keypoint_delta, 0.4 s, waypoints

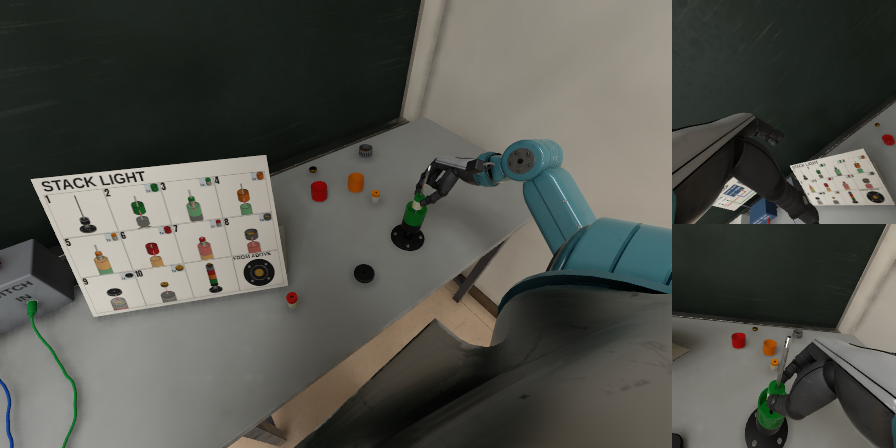R 199 428 463, -49 87 -7, -15 0 99, 10, tips 15 29 124, 15 63 125, 6 45 64. L -153 -121 229, -7 99 9, 61 12 -78, 96, tips 15 12 123, 21 -106 124, 4 -106 125. Base. Camera 580, 0 75 66, 100 0 0

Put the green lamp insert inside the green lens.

R500524500498500510501500490t501507499i501494499m500500500
